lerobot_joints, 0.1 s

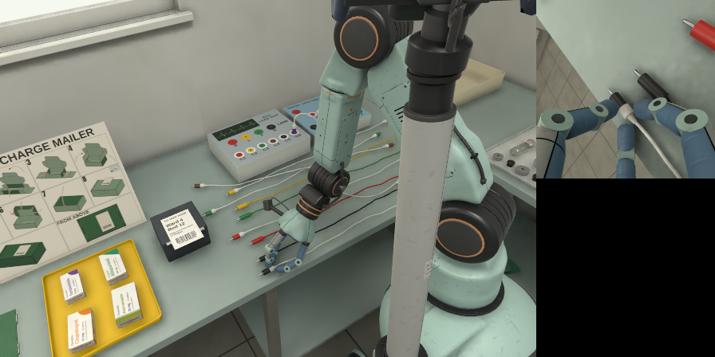R joints -18 26 142 101 38 4, 246 262 21, -4 66 -75, 5 -75 -66, 19, tips 0 -17 147, 15 9 146, -15 9 146. Torso joints 269. Base. Camera -253 528 785, 67 -36 -65, -52 -85 -6
{"j1.pos": -18.4, "j2.pos": 26.3, "j3.pos": 142.3, "j4.pos": 100.8, "j5.pos": 38.1, "j6.pos": 4.4, "grip.pos": 13, "thumb_x.pos": 0.0, "thumb_y.pos": -17.3, "thumb_z.pos": 146.8, "index_x.pos": 14.9, "index_y.pos": 8.7, "index_z.pos": 146.3, "middle_x.pos": -14.8, "middle_y.pos": 9.0, "middle_z.pos": 146.2, "t1.pos": 269.1, "forward.pos": 0.0, "left.pos": 0.0, "turn_left.pos": 0.0}

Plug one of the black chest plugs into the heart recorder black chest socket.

{"j1.pos": -20.1, "j2.pos": 27.2, "j3.pos": 141.5, "j4.pos": 102.6, "j5.pos": 37.8, "j6.pos": 4.3, "grip.pos": 14, "thumb_x.pos": 0.0, "thumb_y.pos": -17.6, "thumb_z.pos": 146.9, "index_x.pos": 15.2, "index_y.pos": 9.1, "index_z.pos": 146.4, "middle_x.pos": -15.6, "middle_y.pos": 9.3, "middle_z.pos": 146.2, "t1.pos": 269.0, "forward.pos": 0.0, "left.pos": -0.1, "turn_left.pos": 0.0}
